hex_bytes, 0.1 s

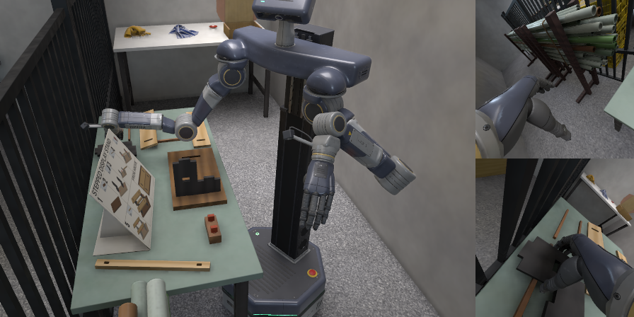R -560 892 1447, -6 100 2, -27 -4 96, 84, tips 16 -3 126, 21 95 125, 4 96 126, -13 96 122, -28 96 106. L 185 665 766, -11 99 -7, 21 9 97, 96, tips 15 12 123, 21 -106 124, 4 -106 125, -13 -107 122, -28 -104 102. Base. Camera 916, 0 55 84, 100 0 0

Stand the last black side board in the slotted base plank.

80080080080080080050980F8F67E67F377F8098007BF8018007DF7FF800800800800800800800800800000800800800800800800800800800800800800800800800800800800
